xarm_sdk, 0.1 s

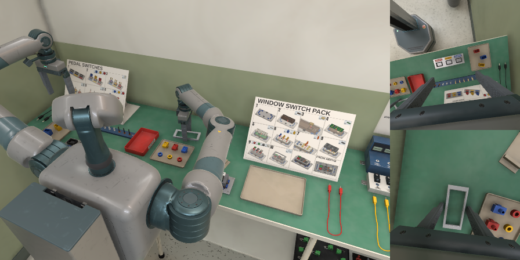R 708 99 15, 0 0 -100, -98 -20 0, 73. L 436 588 300, 0 0 -100, 0 100 0, 128. Base. Camera -295 -442 992, 69 34 -64, 42 -91 -3
right.set_servo_cartesian([707.6, 98.9, 14.5, -179.7, 0.0, -78.4])
right.set_gripper_position(486)
left.set_servo_cartesian([436.0, 588.1, 300.4, -179.9, -0.1, 180.0])
left.set_gripper_position(850)
base.move(0.0, 0.0, 0.0)

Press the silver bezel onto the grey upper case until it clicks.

right.set_servo_cartesian([707.3, 98.5, 14.7, -179.8, 0.0, -78.9])
right.set_gripper_position(330)
left.set_servo_cartesian([436.1, 588.1, 300.4, -180.0, 0.0, 180.0])
